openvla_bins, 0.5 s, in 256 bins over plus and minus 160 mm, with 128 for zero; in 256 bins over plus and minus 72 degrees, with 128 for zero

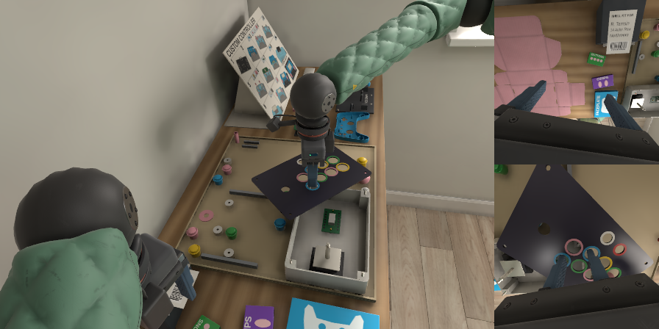R 152 24 789, 12 75 65, 11 -66 74, 39. L -111 203 408, 12 75 65, 52 -60 60, 110. Base. Camera 1447, -11 -75 -65

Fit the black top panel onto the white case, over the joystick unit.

143 159 73 123 89 95 68 128 128 128 128 128 128 255 128 128 128
